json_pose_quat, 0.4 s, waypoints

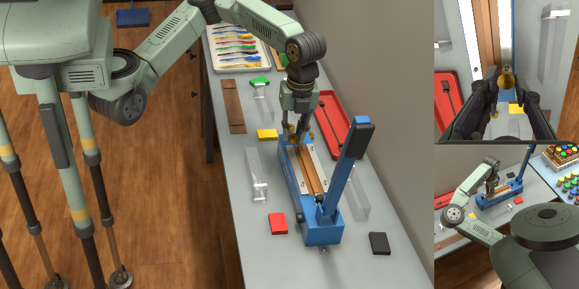R 658 -97 132, 0 0 -100, -100 5 0, 23. Base. Camera 354 -1019 921, 9 75 -66, 99 -11 1
{"arm": {"position": [0.658, -0.097, 0.132], "rotation": [0.000, -0.690, 0.724, 0.000], "gripper": 0.023}, "base": [0.000, 0.000, 0.000]}

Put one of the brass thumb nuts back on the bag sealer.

{"arm": {"position": [0.656, -0.101, 0.116], "rotation": [0.000, -0.724, 0.690, 0.000], "gripper": 0.014}}
